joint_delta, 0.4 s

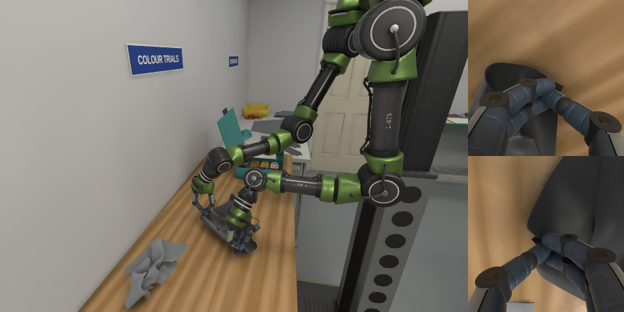R joints -36 24 60 -24 -50 -141, 575 99 915, 0 0 -100, -99 -13 0, 0, tips 0 -5 146, 12 5 147, -12 6 147. L joints -5 -15 105 -35 -68 -118, 406 250 903, 0 0 -100, 65 76 0, 0, tips 0 4 143, 12 0 145, -12 -3 146. Torso joints 799. Base. Camera 290 879 1494, 19 -90 -38, -98 -20 0

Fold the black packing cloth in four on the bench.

R506479577497436508501t500524486i500483491m500481491 L496499552516465456500t500484491i500512493m500514493 B500500500
